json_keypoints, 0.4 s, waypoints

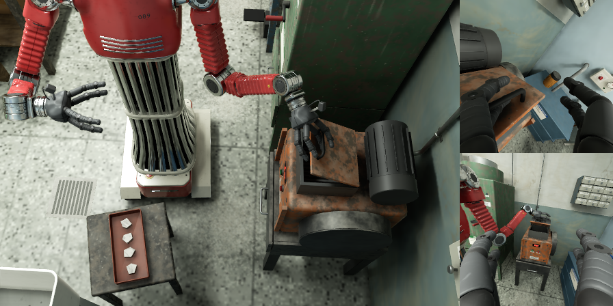R 399 -62 1208, -3 100 -7, 99 4 16, 126, tips 18 -74 147, 18 74 147, -18 74 147, -18 -74 147. L 487 607 1073, 83 40 -38, 55 -66 51, 87, tips 18 52 147, 18 -52 147, -18 -53 147, -18 52 147. Camera 1103 292 2332, -44 2 -90, 2 100 1
{"right": {"points": [402.2, -181.8, 1216.4, 326.7, -65.1, 1196.0, 470.7, -59.2, 1220.1], "thumb": [18.4, -73.8, 146.7], "index": [18.4, 73.6, 146.7], "middle": [-18.4, 73.6, 146.7], "ring": [-18.4, -73.6, 146.7]}, "left": {"points": [386.7, 558.4, 1118.8, 516.2, 571.3, 1100.7, 457.0, 642.5, 1046.2], "thumb": [18.4, 51.9, 147.0], "index": [18.4, -51.6, 146.9], "middle": [-18.4, -53.3, 146.6], "ring": [-18.4, 51.5, 146.9]}}

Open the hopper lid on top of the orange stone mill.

{"right": {"points": [401.4, -181.9, 1216.2, 325.8, -65.2, 1195.8, 469.8, -59.2, 1219.9]}, "left": {"points": [396.7, 616.7, 1190.3, 519.4, 618.8, 1143.8, 456.5, 694.6, 1103.1], "thumb": [18.4, 51.8, 147.0], "index": [18.4, -51.8, 147.0], "middle": [-18.4, -51.8, 147.0], "ring": [-18.4, 51.7, 147.0]}}
